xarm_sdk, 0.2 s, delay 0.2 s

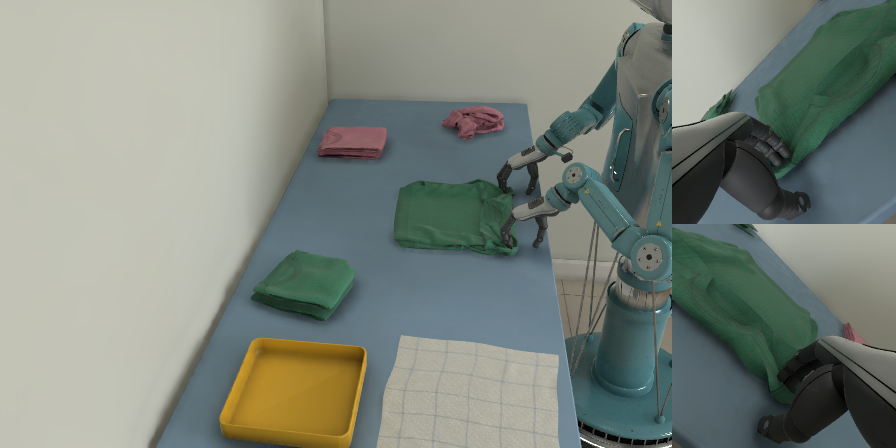R 352 -133 21, 5 0 -100, 100 1 5, 47, tips 15 16 125, 21 78 125, 4 78 125. L 348 144 21, 5 0 -100, -100 -1 -5, 47, tips 15 -15 124, 21 -78 125, 4 -78 125. Base. Camera 508 1650 966, 18 -84 -52, -98 -18 -4
right.set_servo_cartesian([351.7, -133.1, 21.0, 177.2, 0.1, 90.8])
right.set_gripper_position(418)
right.move_thumb(15.0, 15.6, 124.6)
right.move_index(21.3, 77.9, 125.3)
right.move_middle(3.9, 77.9, 125.1)
left.set_servo_cartesian([347.9, 144.3, 21.3, -177.2, 0.2, -89.2])
left.set_gripper_position(419)
left.move_thumb(15.0, -15.5, 124.3)
left.move_index(21.0, -77.9, 124.9)
left.move_middle(3.8, -77.7, 125.2)
base.move(0.0, 0.0, 0.0)

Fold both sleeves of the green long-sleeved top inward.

right.set_servo_cartesian([362.8, -139.8, 78.5, 179.8, 0.1, 90.7])
right.set_gripper_position(412)
right.move_thumb(14.9, 16.1, 124.5)
right.move_index(21.3, 77.7, 125.2)
right.move_middle(3.8, 78.0, 124.8)
left.set_servo_cartesian([359.1, 151.1, 78.4, -179.8, 0.1, -89.2])
left.set_gripper_position(417)
left.move_thumb(14.8, -15.6, 124.3)
left.move_index(21.1, -78.4, 124.9)
left.move_middle(3.8, -77.1, 125.6)
base.move(0.1, 0.0, 0.0)
